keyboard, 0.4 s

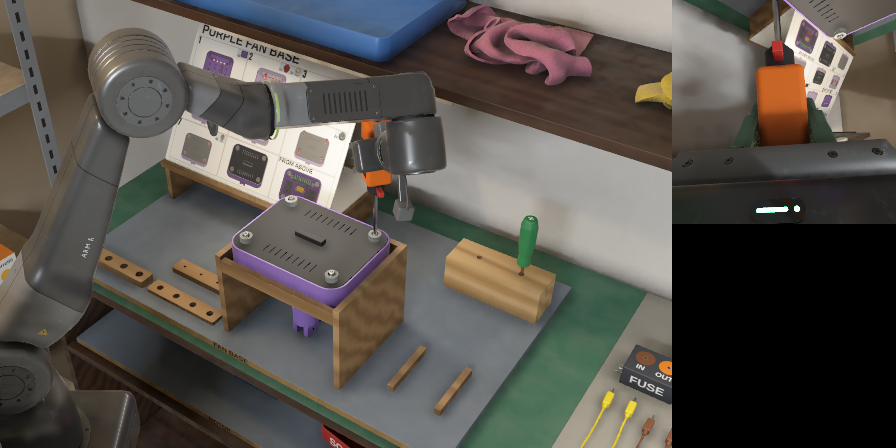R 54 753 1165, -21 56 80, -96 1 -26, 42. Camera 1908, 0 61 79, 100 1 0

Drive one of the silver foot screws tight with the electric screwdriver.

> f2 x10
